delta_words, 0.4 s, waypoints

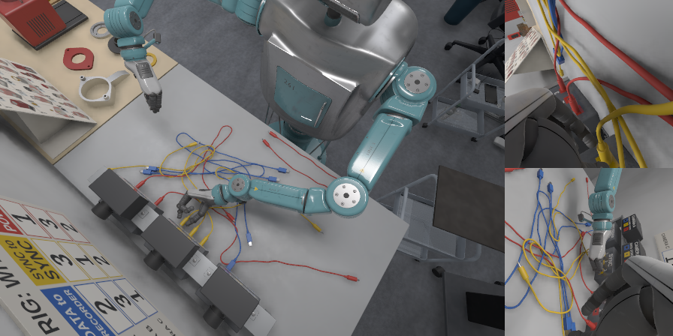R -286 631 454, -25 95 -17, 56 0 -83, 12, tips 15 28 124, 15 66 125, 6 44 74. L -183 768 129, -55 41 -73, 77 -9 -63, 11, tips 15 -29 124, 15 -65 125, 7 -43 74. Base. Camera 809, 4 93 37, 100 -4 0

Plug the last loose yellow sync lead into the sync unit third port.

Rt500500500i500500500m500500500 L right 11 down 7 away 11 tipaway 3 cw 1 tipleft 4 open 1t500500500i500500500m500500500 B500500500
